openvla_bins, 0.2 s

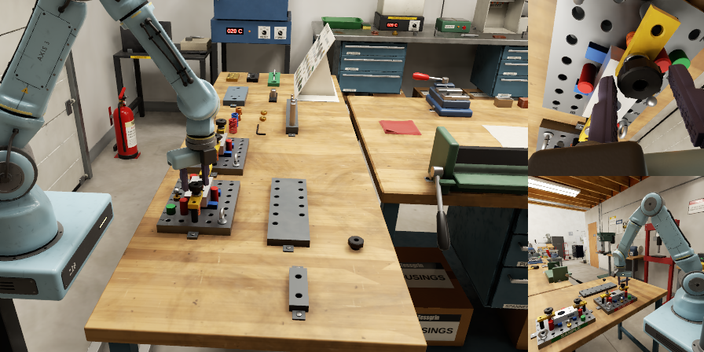R -143 11 1086, -1 89 46, -83 24 -50, 41. Base. Camera 600, 2 -89 -45

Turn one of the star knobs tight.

123 126 132 130 51 88 145 128 128 128
